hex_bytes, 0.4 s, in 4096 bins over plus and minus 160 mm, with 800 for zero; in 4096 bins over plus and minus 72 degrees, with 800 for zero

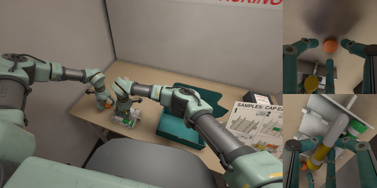R -95 612 357, -1 100 0, -37 0 -93, 23, tips 0 -24 147, 13 11 144, -13 11 143. L -235 628 439, 0 100 -1, -44 1 90, 51, tips 0 33 146, 29 -17 146, -29 -17 147. Base. Camera 664, 0 77 64, 100 0 0

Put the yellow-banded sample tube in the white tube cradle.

8027F886B8047F1801F3C8008008008008008008008008008017F78B0800800800A41800800800800800800800800800800800800
